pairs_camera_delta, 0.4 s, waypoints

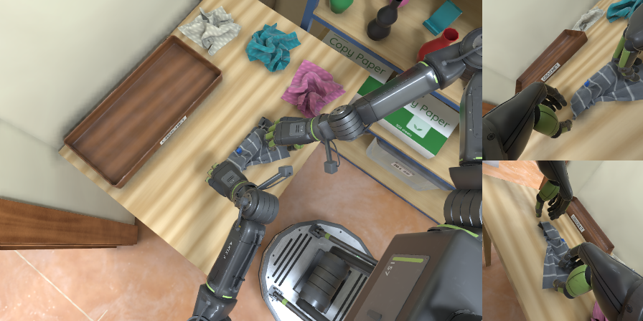R 116 -37 921, -7 24 97, -99 -13 -4, 30, tips 15 26 124, 21 70 125, 4 72 125, -13 69 121, -27 71 109. L -29 52 887, -4 23 97, 66 74 -14, 29, tips 15 -25 125, 21 -69 125, 4 -69 125, -12 -70 122, -28 -72 110. Base. Camera 933, 1 -25 -97

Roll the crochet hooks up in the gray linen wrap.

R: position x=+1 y=+1 z=+3 rotation rx=-0.1 ry=-0.1 rz=-0.5 grip=-2 thumb thumb_x=+0 thumb_y=-1 thumb_z=+0 index index_x=+0 index_y=-2 index_z=+0 middle middle_x=+0 middle_y=-4 middle_z=+0 ring ring_x=+0 ring_y=+1 ring_z=+0 little little_x=+0 little_y=+0 little_z=+0 | L: position x=+2 y=-2 z=+3 rotation rx=+0.1 ry=-0.1 rz=-0.3 grip=+1 thumb thumb_x=+0 thumb_y=+0 thumb_z=+0 index index_x=+0 index_y=+1 index_z=+0 middle middle_x=+0 middle_y=+1 middle_z=+0 ring ring_x=+0 ring_y=+1 ring_z=+0 little little_x=+0 little_y=+0 little_z=+0 | base forward=+0 left=+0 turn_left=+0.0
